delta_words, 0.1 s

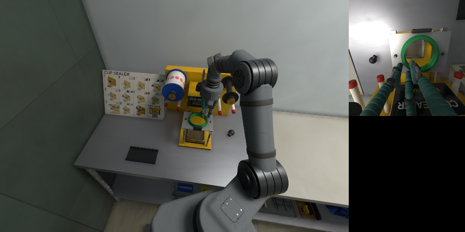R 171 617 582, -1 100 0, -85 -1 -53, 24. Base. Head -15 47. Camera 802, 0 73 68, 100 0 0

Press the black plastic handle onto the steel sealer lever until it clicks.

R right 2 up 30 near 9 ccw 1 tipleft 1 open 22 B500500500
